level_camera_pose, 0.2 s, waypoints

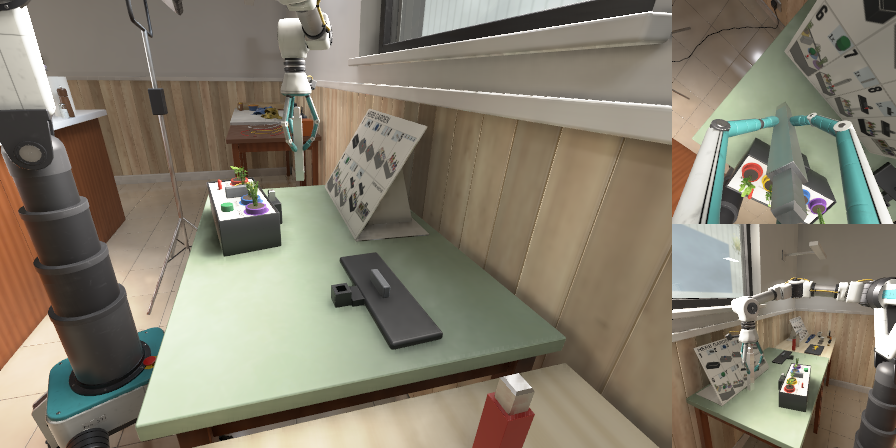R -110 195 995, 1 100 0, 48 0 -88, 21, tips 0 -15 198, 13 8 198, -16 11 199. Base. Camera 362, 0 41 91, 100 -1 0
R472549499501600500548500412021t500500500i500500500m500500500 B500500500

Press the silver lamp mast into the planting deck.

R467542481501600500563500422037t500531487i462478479m540471477
